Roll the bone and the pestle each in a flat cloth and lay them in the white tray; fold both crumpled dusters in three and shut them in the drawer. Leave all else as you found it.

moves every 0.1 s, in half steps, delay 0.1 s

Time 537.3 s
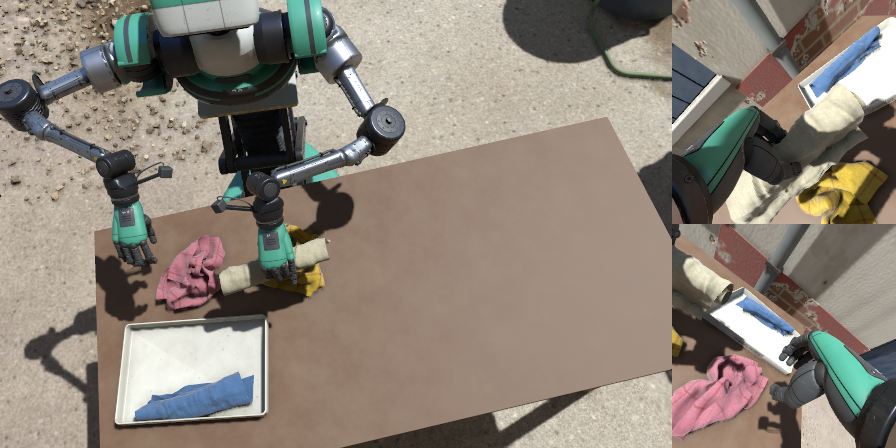C565 R368790371501599486511486402040t515519624i521574625m504574625r487574622l472577609e293751450 L441794358501600493489507599026t519485625i520442626m503446627r488448622l472412609e504772436

B501489498
B501489498
B500489498
B501488498
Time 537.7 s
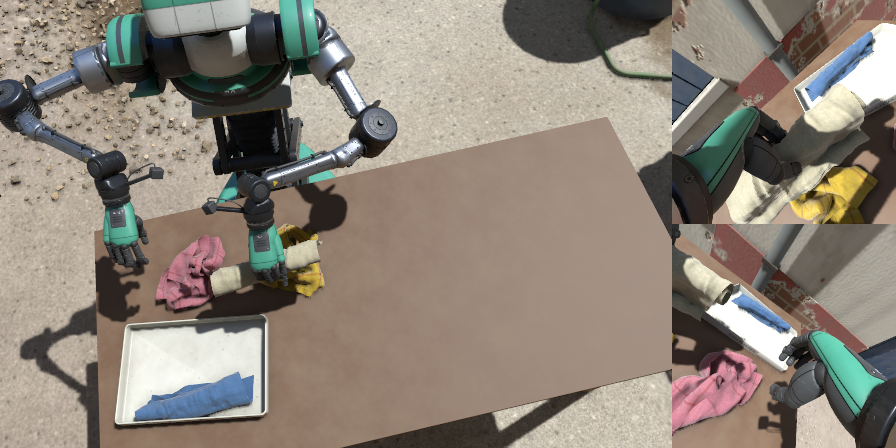C565 R362790371501599486511486402040t515519624i521574625m504574625r487574622l472577609e288751450 L436794357501600493489507599026t519485625i520442626m503446627r488448622l472412609e500772434

B501489498
B501490498
B500491498
B500492498
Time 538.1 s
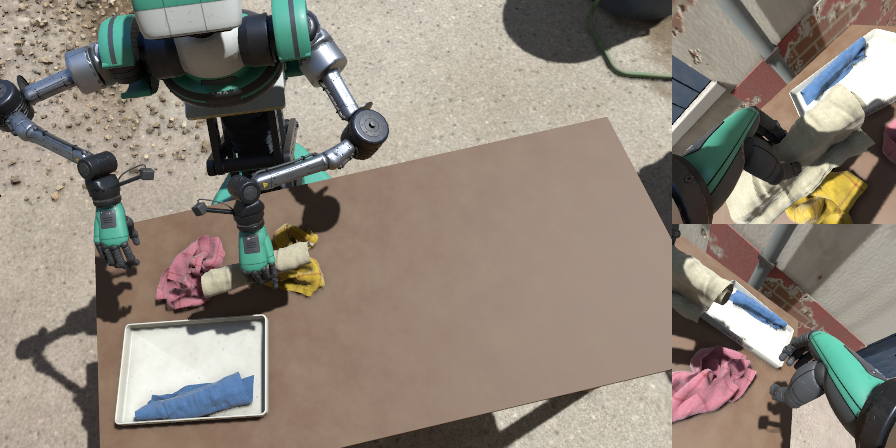C565 R357790370501599486510486401040t515519624i521574625m504574625r487574622l472577609e283751450 L431794357501600493490507599026t519485625i520442626m503446627r488448622l472412609e495772433

B500493498
B500494499
B500495499
B501496499
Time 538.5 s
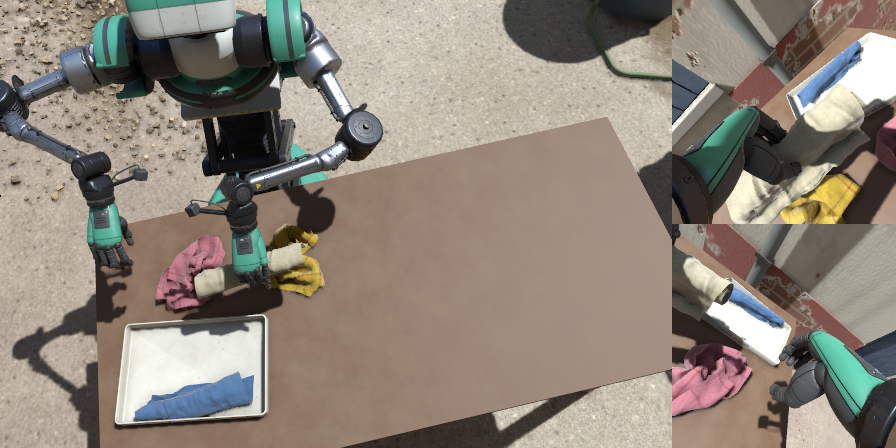C565 R354790370501599486510486401040t515519624i521574625m504574625r487574622l472577609e280751450 L427794356501600493490507599026t519485625i520442626m503446627r488448622l472412609e492772432

hold
hold
B500499500
B500497500
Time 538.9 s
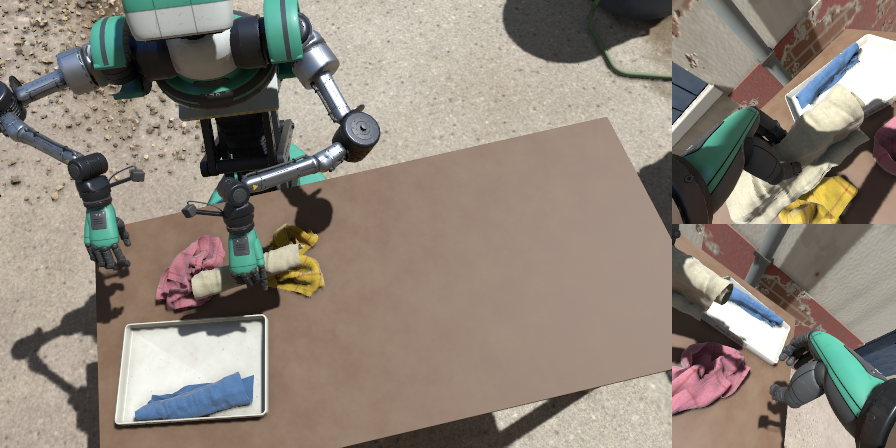C565 R352790370501599486509486401040t515519624i521574625m504574625r487574622l472577609e279751450 L426794356501600493490507599026t519485625i520442626m503446627r488448622l472412609e490772432

B500496500
B500495499
B500493498
B500491498
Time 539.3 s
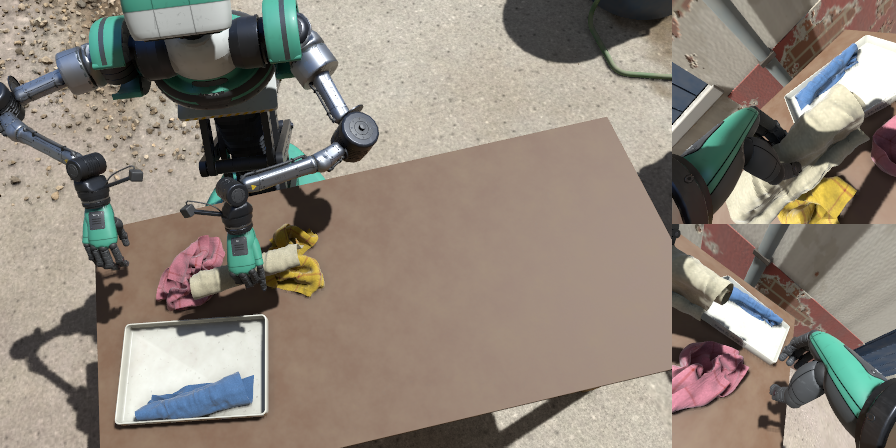C565 R351790370501599486509486401040t515519624i521574625m504574625r487574622l472577609e278751450 L425794356501600493491507599026t519485625i520442626m503446627r488448622l472412609e489772432

B501490498
B501490498
B501490498
B500489498
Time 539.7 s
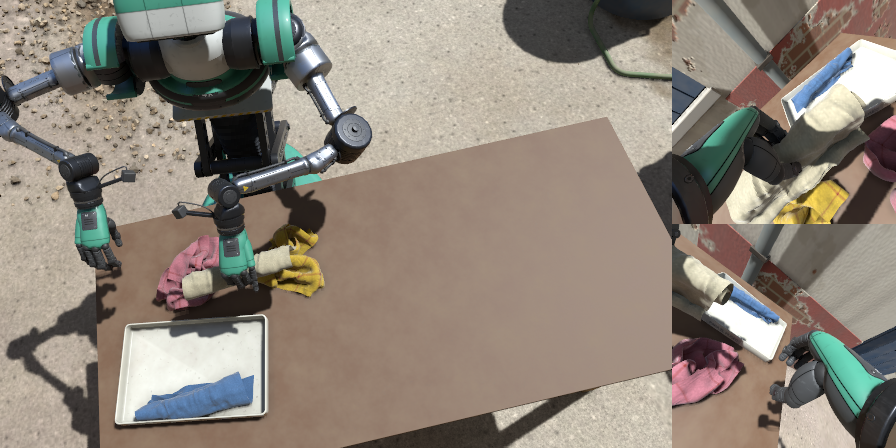C565 R346790370501599486509486401040t515519624i521574625m504574625r487574622l472577609e274751450 L420794355501600493491507599026t519485625i520442626m503446627r488448622l472412609e485772431

B500489498
B500489498
B501490498
B501490498
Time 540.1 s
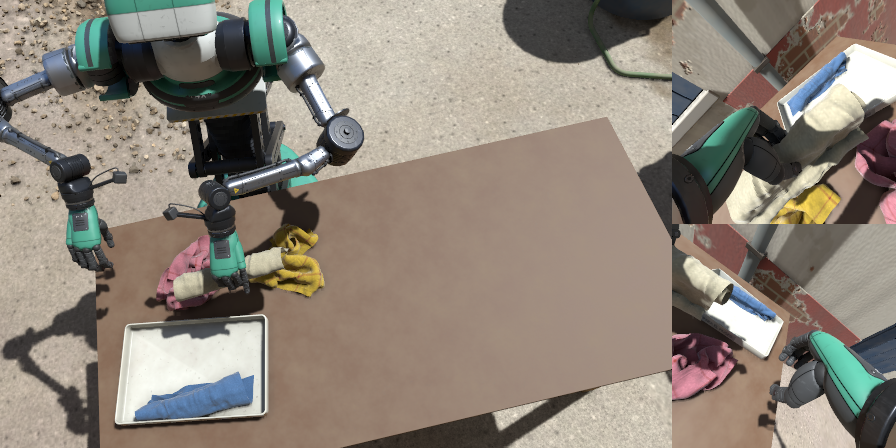C565 R341790369501599486508486401040t515519624i521574625m504574625r487574622l472577609e269751450 L415794354501600493492507599026t519485625i520442626m503446627r488448622l472412609e480772430

B501491498
B500492498
B500493499
B500494499
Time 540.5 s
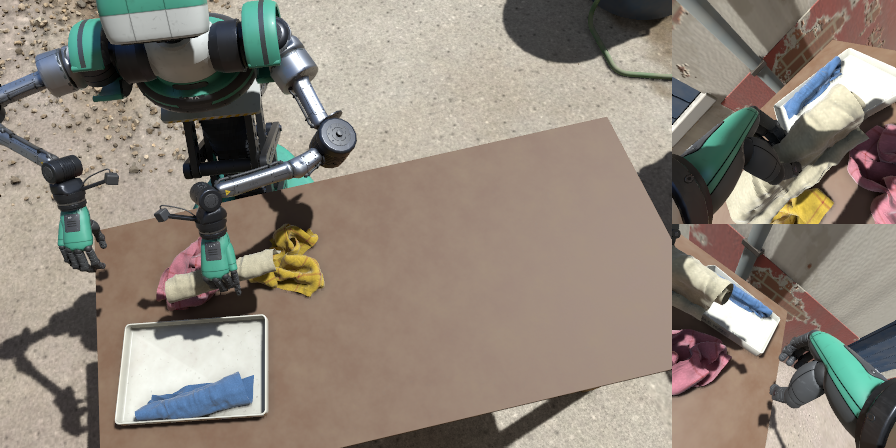C565 R337790369501599486508486401040t515519624i521574625m504574625r487574622l472577609e265751450 L410794353501600493492507599026t519485625i520442626m503446627r488448622l472412609e476772428

B501496499
B501498499
B500499500
B500498500
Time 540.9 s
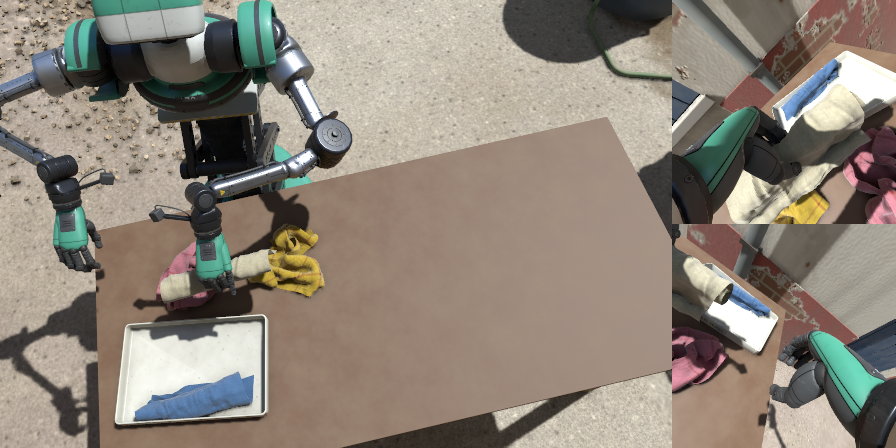C565 R335790369501599486507486401040t515519624i521574625m504574625r487574622l472577609e263751450 L408794353501600493493507599026t519485625i520442626m503446627r488448622l472412609e474772428

B500495499
B500492498
B500489498
B501487498
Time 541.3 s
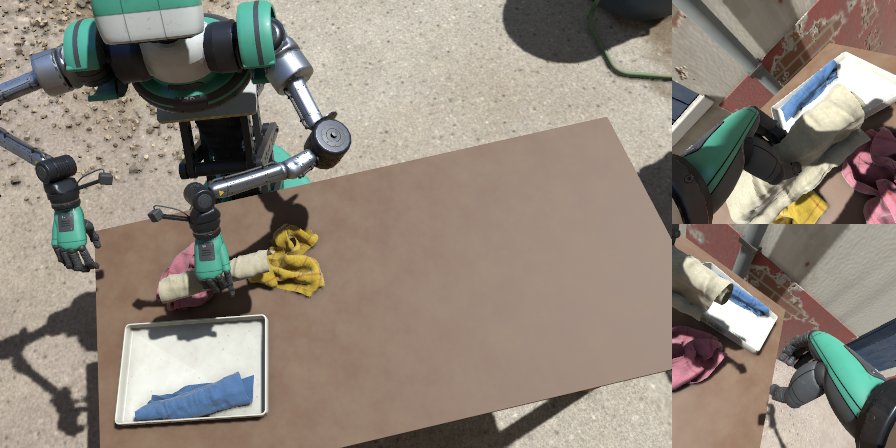C565 R333790369501599486507486401040t515519624i521574625m504574625r487574622l472577609e261751450 L407794353501600493493507599026t519485625i520442626m503446627r488448622l472412609e472772428

B501485497
B501484497
B501483497
B501483497
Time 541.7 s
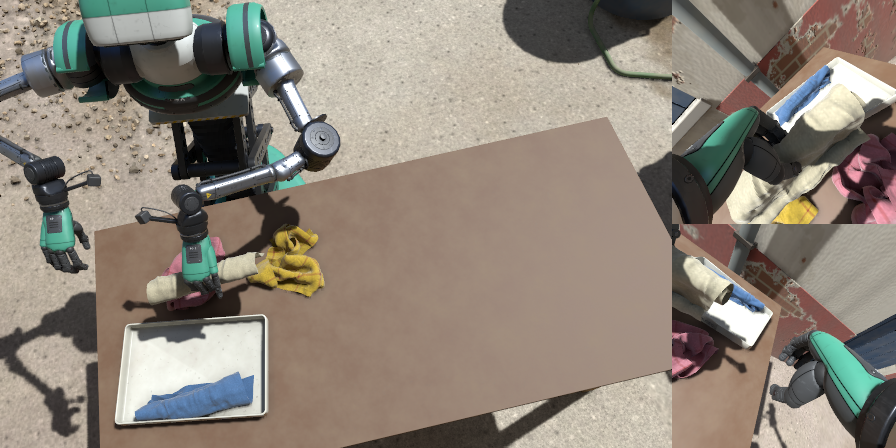C565 R326790369501599486506486401040t515519624i521574625m504574625r487574622l472577609e255751451 L400794352501600493494507600026t519485625i520442626m503446627r488448622l472412609e466772426

B501483496
B501484496
B501485497
B501487498
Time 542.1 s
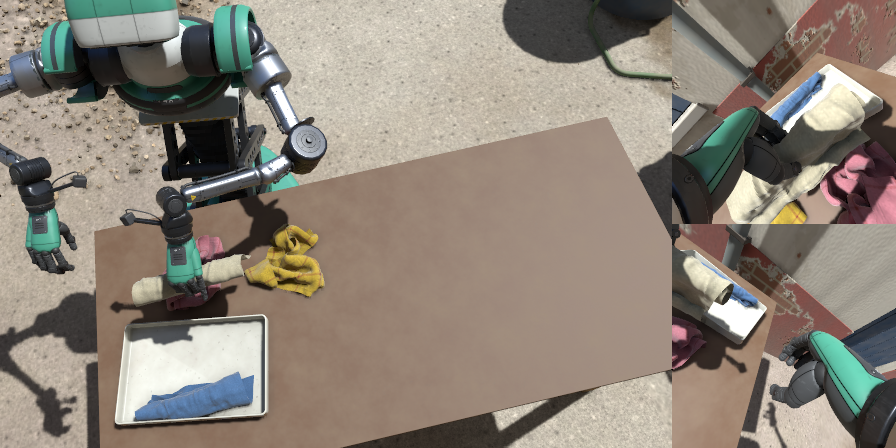C565 R318790368501599486505486401040t515519624i521574625m504574625r487574622l472577609e248751451 L391794351501600493495507600026t519485625i520442626m503446627r488448622l472412609e458772425

B501489498
B500492498
hold
hold
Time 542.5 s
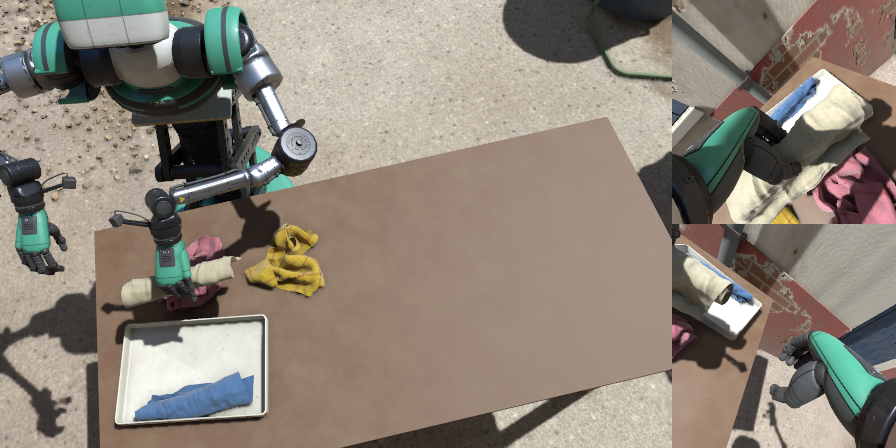C565 R313790368501599486505486401040t515519624i521574625m504574625r487574622l472577609e243751451 L386794350501600493495507600026t519485625i520442626m503446627r488448622l472412609e453772423

hold
hold
hold
hold
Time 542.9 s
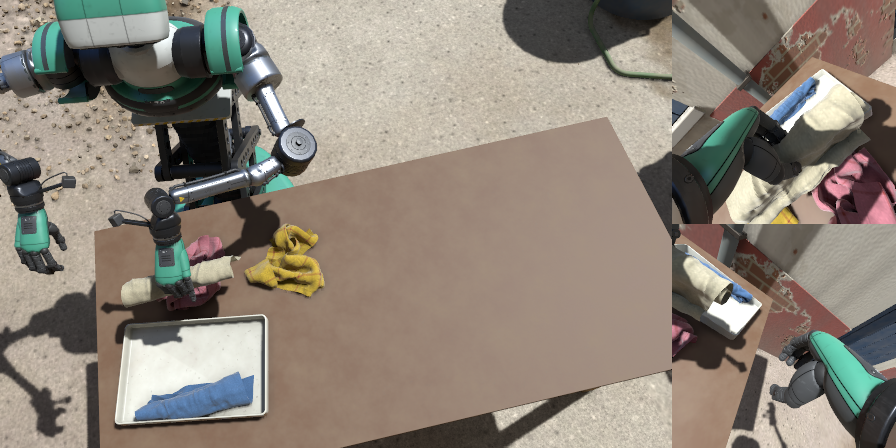C565 R313790368500599486505486401040t515519624i521574625m504574625r487574622l472577609e243751451 L386794351500600493495507600026t519485625i520442626m503446627r488448622l472412609e453772424

hold
hold
hold
hold
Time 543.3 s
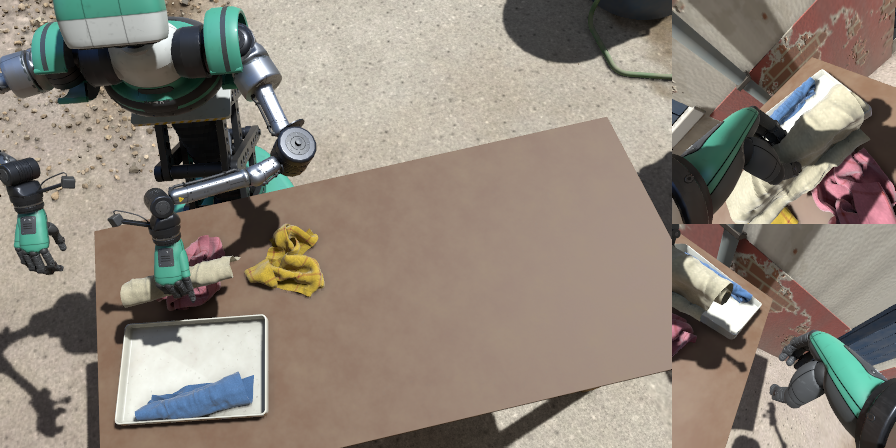C565 R313790368500599486505486401040t515519624i521574625m504574625r487574622l472577609e243751451 L385794351501600493495507600026t519485625i520442626m503446627r488448622l472412609e453772424

L500500494
L501500486500502500500
L501502472498504500500
L500504458496506500500
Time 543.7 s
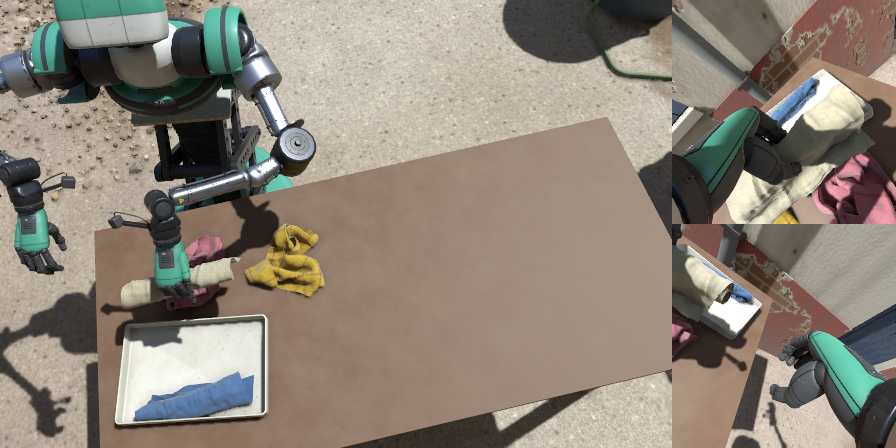C565 R313790368500599486505486401040t515519624i521574625m504574625r487574622l472577609e243751451 L386794349501600493495507600026t519485625i520442626m503446627r488448622l472412609e453772423

L500508444496506500500
L501508436496508500500
L501508434494508502500
L503508434494508502500
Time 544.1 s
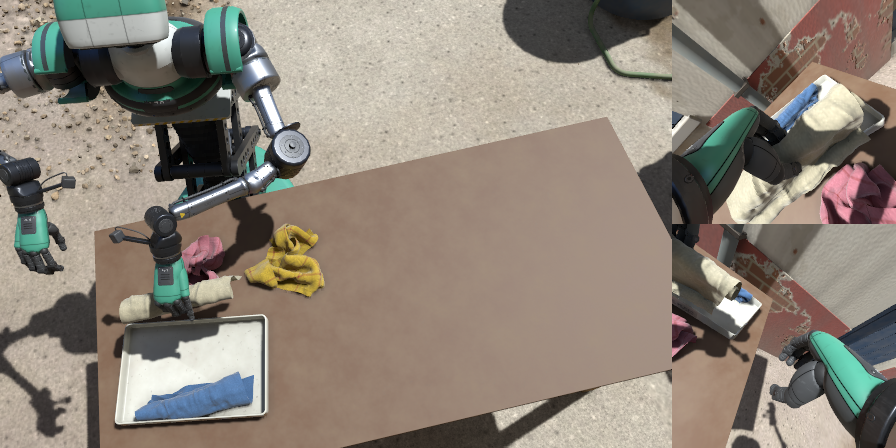C565 R313790368500599486505486401040t515519624i521574625m504574625r487574622l472577609e243751451 L386796339500600491500509600026t519485625i520442626m503446627r488448622l472411609e449771421

L503510434494508502500
L503510434494508500500
L503514440494506500500
L500518444494504500500
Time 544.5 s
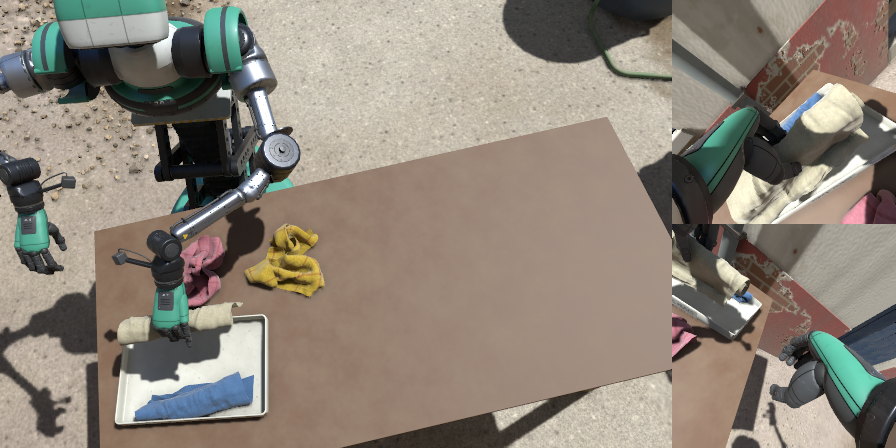C565 R313790368500599486505486401040t515519624i521574625m504574625r487574622l472577609e243751451 L386798325499599488506512599026t519485625i520442626m503446627r488448622l472411609e443771419

L500526452492504502500e472496491
L502532458492502502500
L504536464492500502500
L501540466494500500500
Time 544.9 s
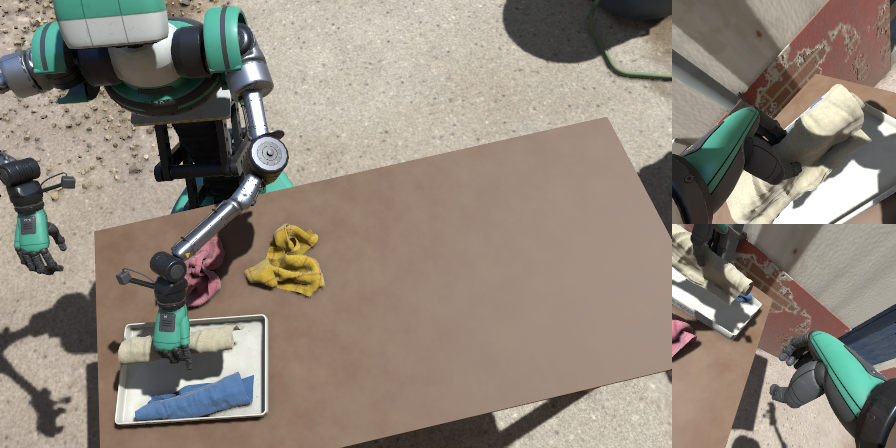C565 R313790368500599486505486401040t515519624i521574625m504574625r487574622l472577609e243750451 L387803315499599484508516598026t519485625i520442626m503446627r488448622l472411609e437770417

L501538466494500500500
L501536468492500500500
L501536476
L501534482494500502500
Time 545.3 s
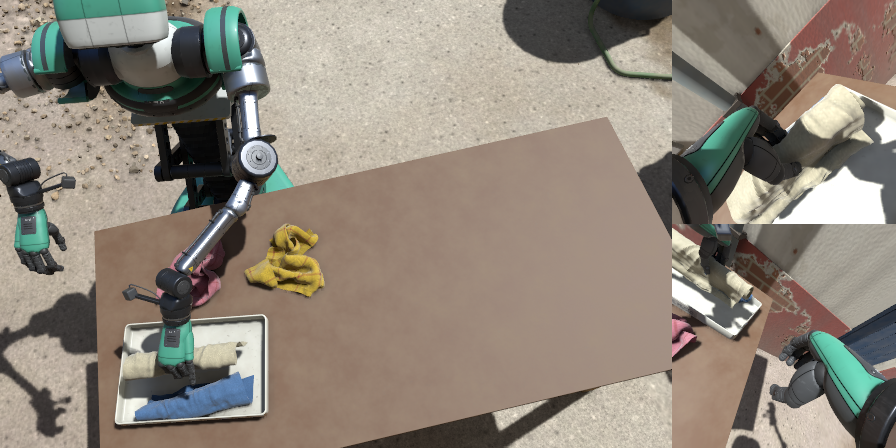C565 R313790368500599486505486401040t515519624i521574625m504574625r487574622l472577609e243750451 L387811307498598480508520598026t519485625i520442626m503446627r488448622l472411609e430771416

L502530492
L500528500
L500524508
L497520514502500500500
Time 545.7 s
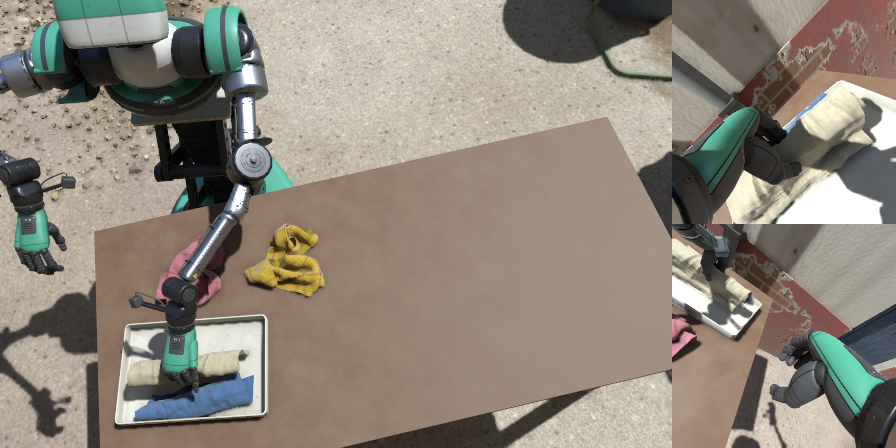C565 R313790368500599486505486401040t515519624i521574625m504574625r487574622l472577609e243750451 L387818305498597478508522597026t519485625i520442626m503446627r488448622l472411609e427774416

L499518520
L499518522504500498500
L499516524
L499514524504500500500
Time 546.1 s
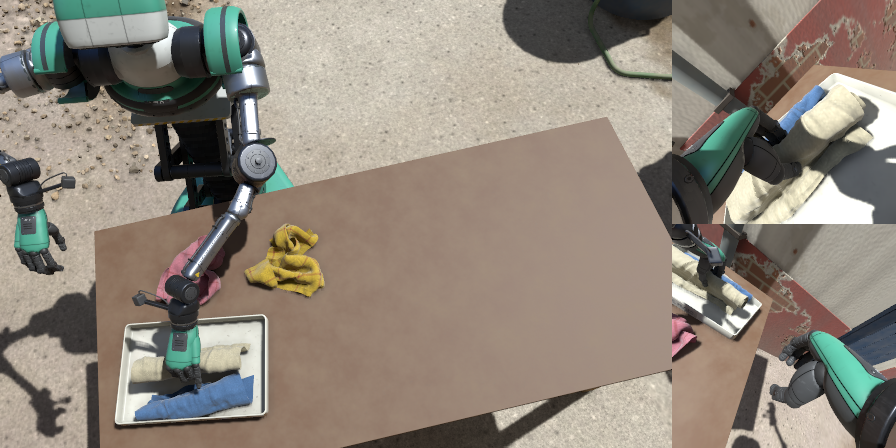C565 R313790368500599486505486401040t515519624i521574625m504574625r487574622l472577609e243750451 L387823308498598479508521597026t519485625i520442626m503446627r488448622l472411609e430777418

L499514526504500500500
L499512524504500500500
L499514524504500500500
L499512522504502500500
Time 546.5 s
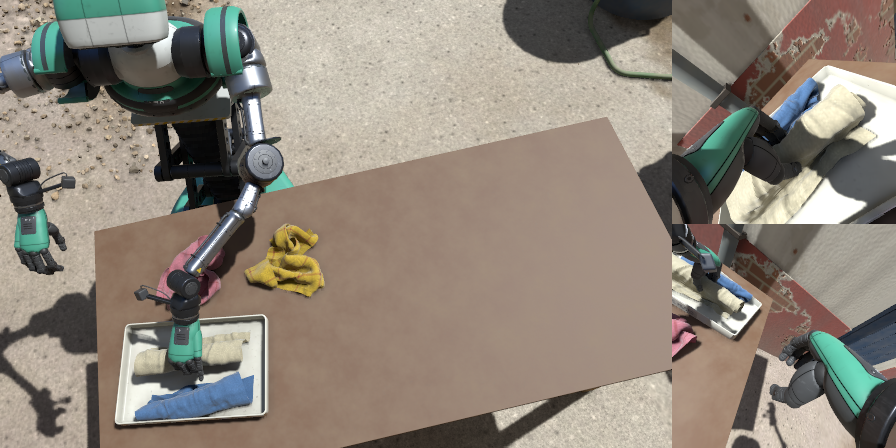C565 R313790368500599486505486401040t515519624i521574625m504574625r487574622l472577609e243750451 L386826313498598481508519598026t519485625i520442626m503446627r488448622l472411609e433779419

L499508520504500500500
L499508518504500500500e512500501
L497506514504500500500
L500504510504500498500
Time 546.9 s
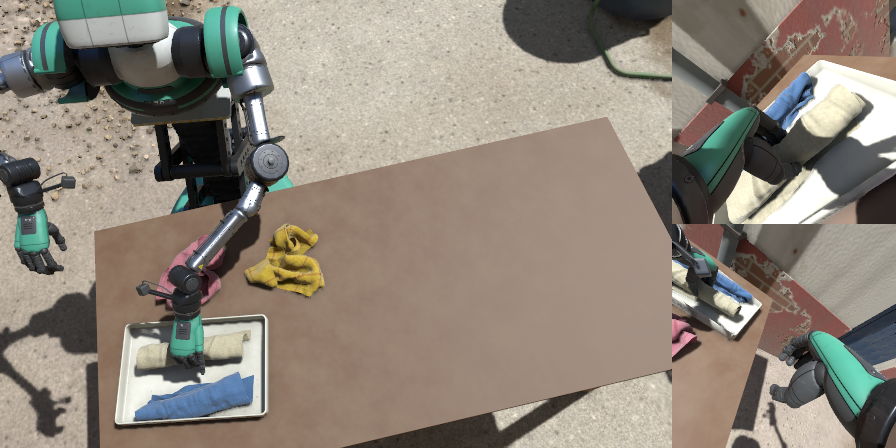C565 R313790368500599486505486401040t515519624i521574625m504574625r487574622l472577609e243750451 L386828317498599484508516598026t519485625i520442626m503446627r488448622l472411609e436781421

L500502508504500500500
L500500506
L502500504
hold
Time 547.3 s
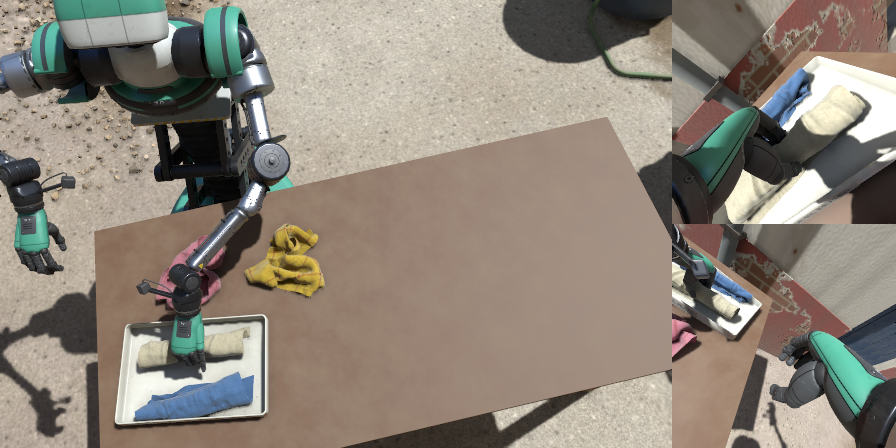C565 R313790368500599486505486401040t515519624i521574625m504574625r487574622l472577609e243750451 L386829319498599486508514599026t519485625i520442626m503446627r488448622l472411609e437781421

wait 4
L500500500
L500502500
L500504502
L500504502
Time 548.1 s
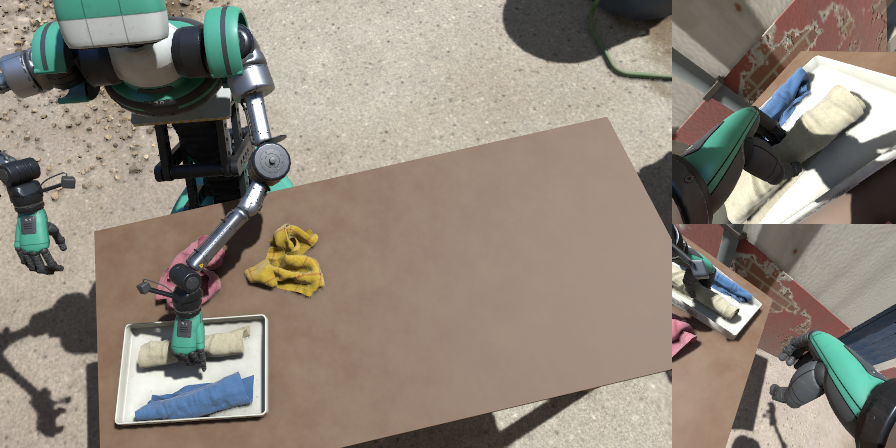C565 R313790368500599486505486401040t515519624i521574625m504574625r487574622l472577609e243750451 L386829319498599486508514599026t519485625i520442626m503446627r488449622l472411609e437781421

L500506502
L500506500
L500498500
hold
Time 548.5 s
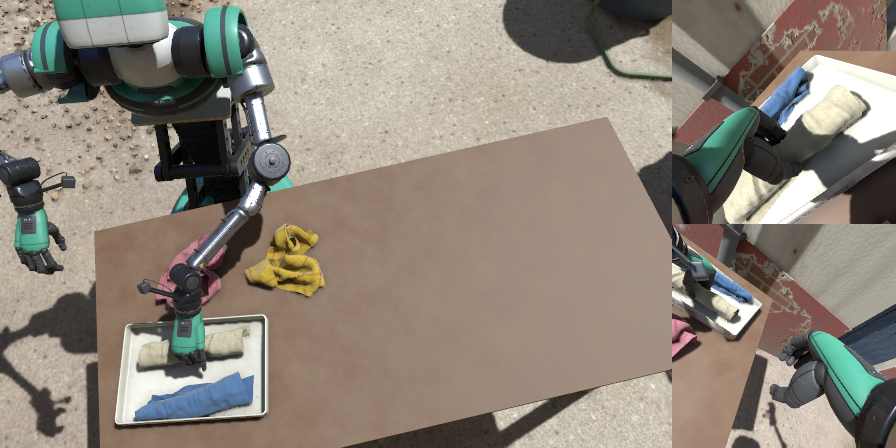C565 R313790368500599486505486401040t515519624i521574625m504574625r487574622l472577609e243750451 L386830319498599486508514599026t519485625i520442626m503446627r488449622l472411609e437781421

hold
hold
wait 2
Lt498473494i500512495m501508496r500500499
L500498502t497484497i501499499m501494499r499489501l501501500
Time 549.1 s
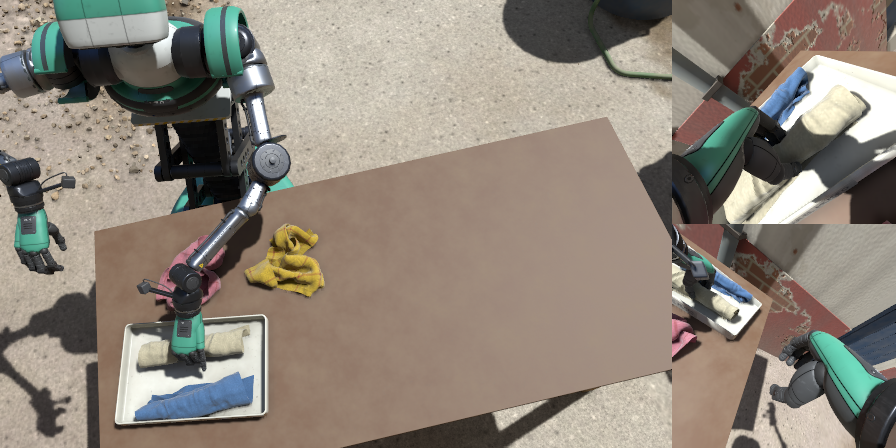C565 R313790368500599486505486401040t515519624i521574625m504574625r487574622l472577609e243751451 L386830319498599486508514599026t519485625i520442626m503446627r488449622l472411609e437781421

Lt496498499i501483500m501481499r498477502l501503500
L500496502t496505500i500479500m501477500r499471501l501507501
L500496502t498509500i500480499m501482498r499480499l500500499
L500496502i500489499m500488499r501490498l500497498
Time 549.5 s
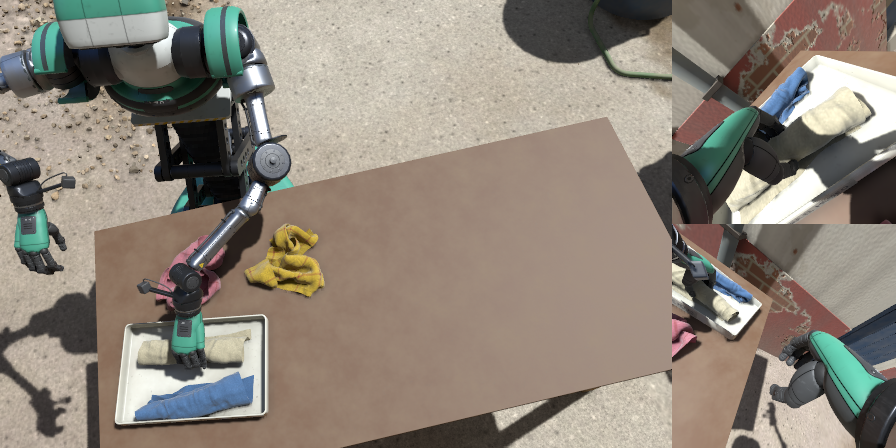C565 R313790368500599486505486401040t515519624i521574625m504574625r487574622l472577609e243750451 L386830320498599486508514599039t516482624i521428626m504429626r486427623l473418611e437781421

L500498504t500502500i500496499m500495499l499495498
Ll499496498
L500498502l499496498
Ll499496498
